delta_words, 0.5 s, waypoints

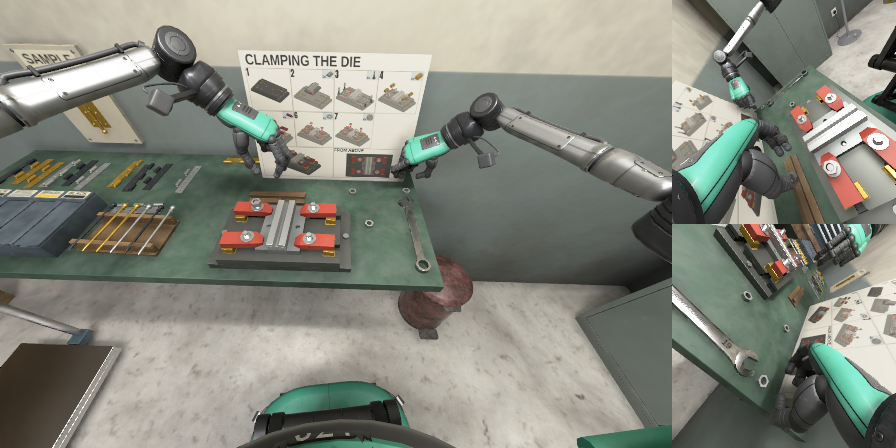R 205 387 497, -1 97 25, -100 -1 -1, 18, tips 17 24 107, 17 70 108, 6 44 74, -10 40 66, -22 39 60. L -145 294 402, 0 100 1, -100 0 3, 31, tips 15 -23 125, 24 -69 125, 7 -69 125, -10 -40 66, -21 -39 59. Base. Camera 427, 1 76 65, 100 -1 0

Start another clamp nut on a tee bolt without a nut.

R left 1 down 45 near 8 cw 30 tipright 1 open 1t501499500i500500500m500499499r500500500l500500500 Lt500500499i500500500l500500500 B500500500
